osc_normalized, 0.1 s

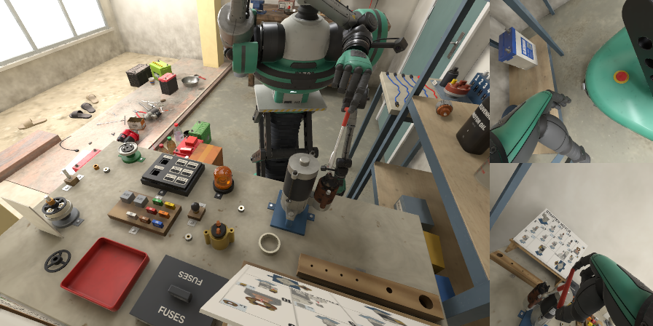R 400 26 1167, 43 -21 -88, 83 -30 47, 54, tips 15 0 124, 15 94 125, 6 45 63, -10 43 56, -22 42 51. L 51 311 409, -48 2 -88, -88 1 48, 96, tips 15 12 123, 21 -106 124, 4 -106 125, -13 -107 122, -28 -104 102. Base. Camera 866 -256 1447, -71 6 -70, 6 100 1

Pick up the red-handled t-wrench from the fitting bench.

[-0.002, 0.001, -0.013, 0.000, 0.000, 0.000, 0.18, 0.000, 0.000, 0.000, 0.000, 0.000, 0.000, 0.000, 0.000, 0.000, 0.000, 0.000, 0.000, 0.000, 0.000, 0.000, 0.000, 0.000, 0.000, 0.000, 0.000, 0.000, -1.00, 0.000, 0.000, 0.000, 0.000, 0.000, 0.000, 0.000, 0.000, 0.000, 0.000, 0.000, 0.000, 0.000, 0.000, 0.000, 0.000, 0.000, 0.000]
